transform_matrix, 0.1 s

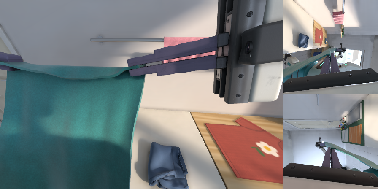R 318 32 1273, 13 97 -23, -22 -20 -96, 4. L 319 279 1274, 11 -97 -22, 22 -20 96, 4. Base. Head 6 32. Camera 159 9 1316, 85 9 -52, 10 -99 0
right matrix: 0.968 -0.219 0.125 0.318 -0.169 -0.195 0.966 0.032 -0.187 -0.956 -0.226 1.273; gripper: 0.004
left matrix: 0.969 0.217 0.115 0.319 0.158 -0.196 -0.968 0.279 -0.187 0.956 -0.225 1.274; gripper: 0.004
base: 0.000 0.000 0.000
head: 0.101 0.551

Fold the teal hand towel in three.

right matrix: 0.951 -0.292 0.098 0.303 -0.160 -0.197 0.967 0.033 -0.263 -0.936 -0.234 1.283; gripper: 0.006
left matrix: 0.953 0.290 0.088 0.304 0.150 -0.199 -0.968 0.279 -0.263 0.936 -0.234 1.284; gripper: 0.006
